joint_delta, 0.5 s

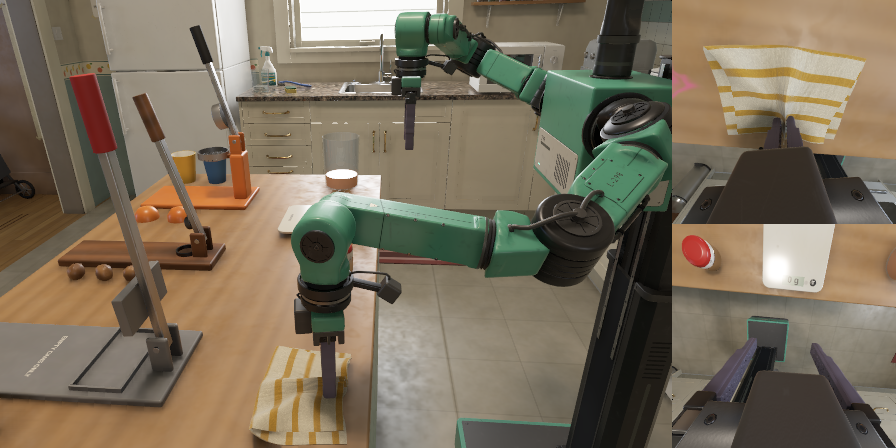R joints 114 49 -85 118 115 -102 73, 397 -135 220, 0 0 -100, 0 -100 0, 80. L joints 56 50 -45 67 64 -97 18, 519 422 14, 0 0 -100, 19 -98 0, 7. Torso joints 778. Camera 445 932 485, 10 -91 -41, -99 -10 -2

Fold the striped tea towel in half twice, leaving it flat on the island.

R500491499490499499500500 L491493494485498516494499 T499
